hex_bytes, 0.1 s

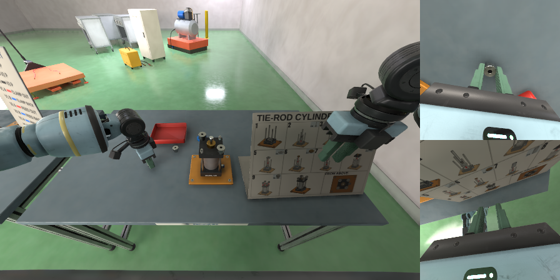R 311 284 225, -1 100 0, 100 1 -7, 26. L -248 477 343, -1 100 0, -63 0 78, 25. Base. Head 0 45. Camera 504, 0 71 71, 100 0 0

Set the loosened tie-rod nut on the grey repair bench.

800800800800800800C467FC7FD8058097F5801AC7800800800800800
